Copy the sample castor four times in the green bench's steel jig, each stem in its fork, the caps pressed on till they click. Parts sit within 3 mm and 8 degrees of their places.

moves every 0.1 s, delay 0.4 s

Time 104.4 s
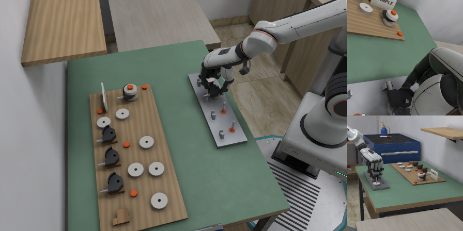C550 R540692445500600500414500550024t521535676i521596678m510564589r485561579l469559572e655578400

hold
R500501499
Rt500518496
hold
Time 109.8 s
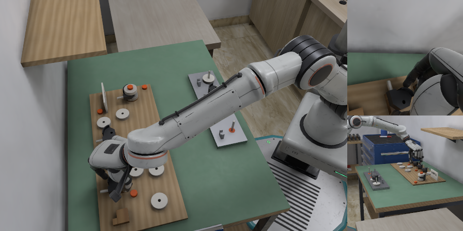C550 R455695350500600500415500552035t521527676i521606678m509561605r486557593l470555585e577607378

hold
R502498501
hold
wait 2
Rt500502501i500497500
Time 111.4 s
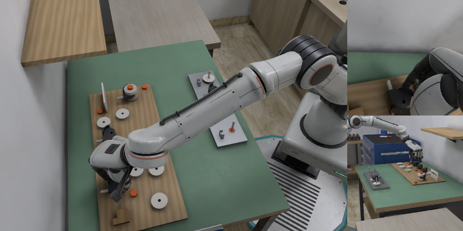C550 R455695350500600500415500552025t522534677i522599678m509561605r486557593l470555585e578607378

R501497501m500500496r500501496l501501496
R501490501m500500496r500501496
R502481501m500500496r500501496l500501497
R504470504m500500496r500501496l500501497
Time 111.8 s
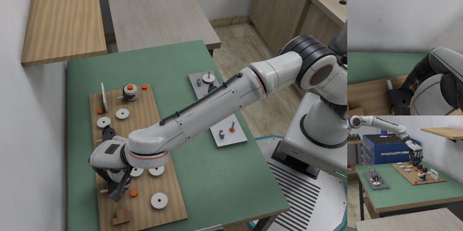C550 R455695350500600500415500552022t522536676i522597678m509562600r486557589l470556581e578607378

R507465510m500500496r500501496l500501497
R515465522m500501496l500501497
R523471534r499502498
R528482541m500502498
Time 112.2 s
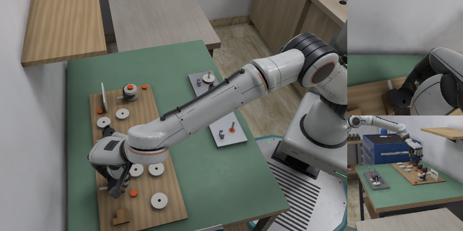C550 R456690350500600500415500552022t522536676i521597678m509562594r486558584l470558576e579606379

R530493544
R531499545
R531498546
R531498546
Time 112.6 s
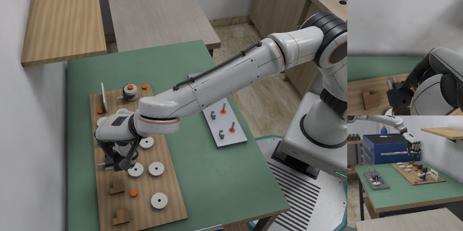C550 R463676361499600500415500552023t522536676i521597678m509563590r486560580l469559573e587596385

R531499546
R531499545
R530498545
R530498545
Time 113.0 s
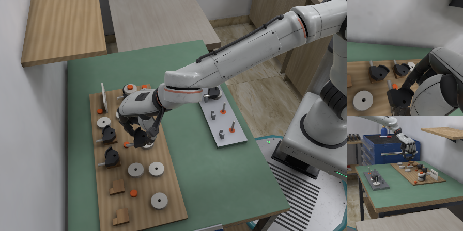C550 R476676381499600500415500552023t522536676i521597678m509564589r486560580l469559573e601585395

R530499545
R531499545
R531499546
R530499545
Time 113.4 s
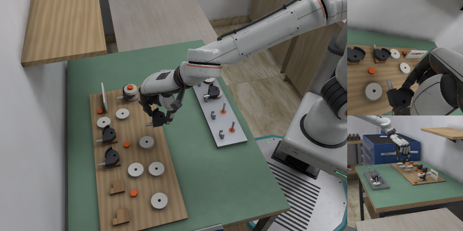C550 R490676400499600500415500552023t522536676i521597678m509564589r486560580l469559573e616579402

R530499545
R530499545
R530499545
R530499545
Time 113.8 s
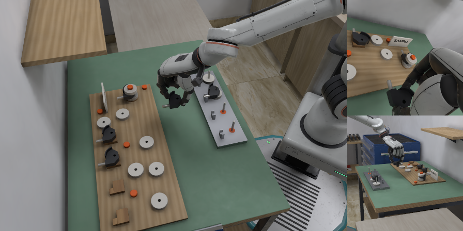C550 R503676420500600500415500552023t522536676i521597678m509564589r486560580l469559573e630577406

R530499546
R530499545
R529500543
R525502538
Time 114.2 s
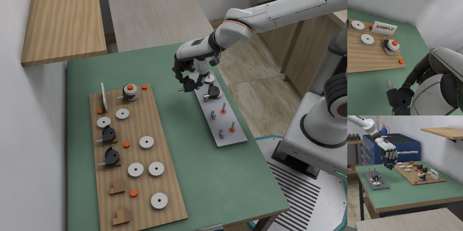C550 R517676440500600499415500552023t522536676i521597678m509564589r486560580l469559573e641576406

R522506532
R515509521
R508510512
R503507505
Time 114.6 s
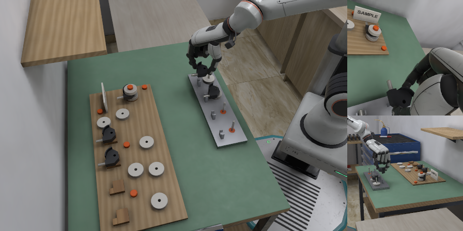C550 R530676459499600499415500552023t522536676i521597678m509564589r486560580l469559573e647577402

hold
hold
hold
hold
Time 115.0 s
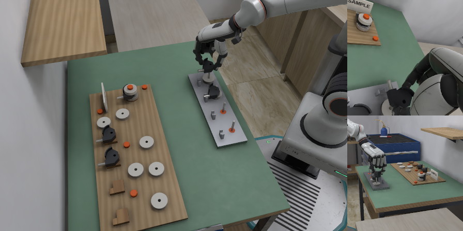C550 R536680467500600500415500552023t522536676i521597678m509564589r486560580l469559573e646576401

hold
R500501499
hold
R500500499
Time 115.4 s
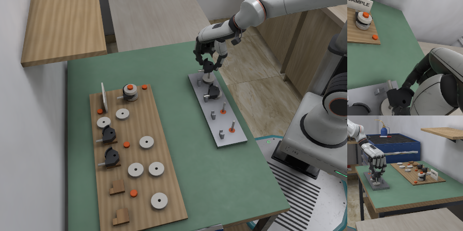C550 R536680467500600500415500552023t522536676i521597678m509564589r486560580l469559573e646576402

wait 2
R500504498500499500500
R500509498500497500500
R499510500
R499506502
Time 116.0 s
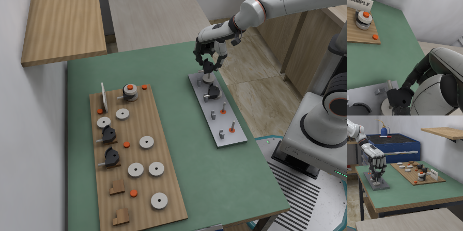C550 R536680467500600500415500552023t522536676i521597678m509564589r486560580l469559573e646576402

R500504500
R500504499
hold
hold
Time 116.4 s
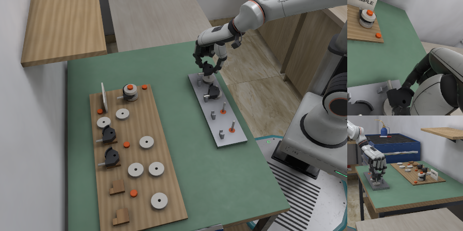C550 R535683467501600500413500550023t522536676i521597678m509564589r486560580l469559573e644576403

hold
R501504499
R501509500
R500512500
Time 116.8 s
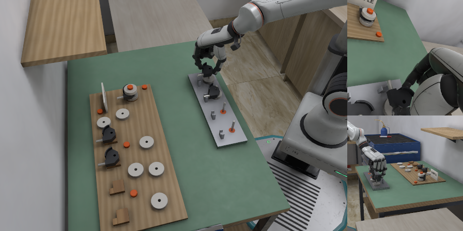C550 R535685467500600500413500550023t522536676i521597678m509564589r486560580l469559573e643576403

R500512499
R500512499
R500510499
R501507499
